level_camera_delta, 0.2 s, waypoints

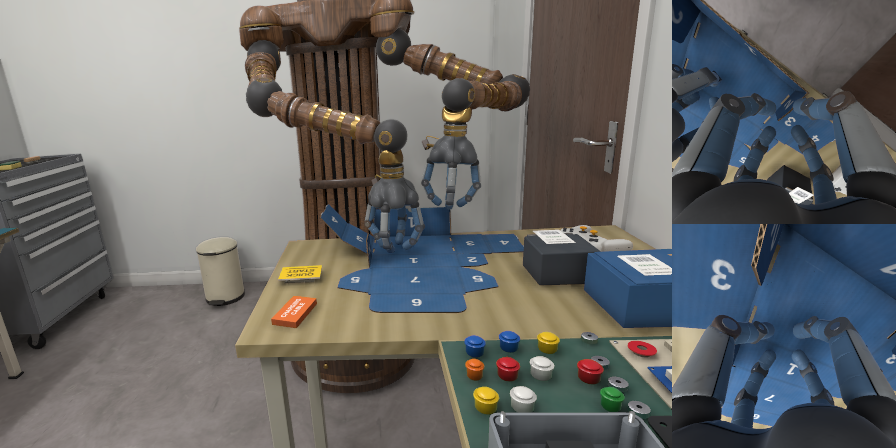R 126 411 1079, 0 100 0, 89 0 -45, 44, tips 0 -33 178, 32 0 178, 0 32 177, -32 0 178. L 291 327 1157, -8 100 0, 24 2 97, 44, tips 0 32 178, 29 0 177, 0 -32 177, -29 0 177. Base. Camera 440, -2 31 95, 100 8 0

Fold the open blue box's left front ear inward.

R503497511500510500505t500497500i503500501m500503501r496500501 L508502460500486512505t500503501i505500502m500497501r494500502 B500500500
